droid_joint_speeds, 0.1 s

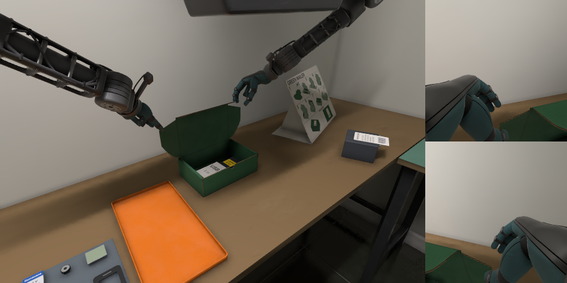R joints 27 78 -93 133 -33 -28 132, 269 -161 222, -4 57 -82, 100 6 -1, 41, tips 15 19 125, 24 75 126, 6 75 125, -10 40 66. L joints 0 84 -73 135 -49 -33 147, 241 201 223, 4 -58 -82, -100 -8 0, 41, tips 15 -19 124, 24 -75 126, 6 -75 125, -10 -40 66. Torso joints 597. Base. Camera -444 401 513, 76 -45 -46, -53 -85 -4

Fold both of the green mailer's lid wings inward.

[-0.26, -0.39, 0.01, -0.18, -0.25, -0.44, 0.25, 0.64, 0.010, 0.040, -0.010, 0.000, -0.020, 0.000, 0.000, -0.021, 0.000, 0.000, 0.000, 0.000, -0.08, -0.51, -0.06, -0.18, 0.19, -0.45, -0.23, 0.64, 0.000, -0.050, -0.010, 0.000, 0.024, -0.010, 0.000, 0.026, -0.010, 0.000, 0.000, -0.011, -0.002, 0.000, 0.000, 0.00]
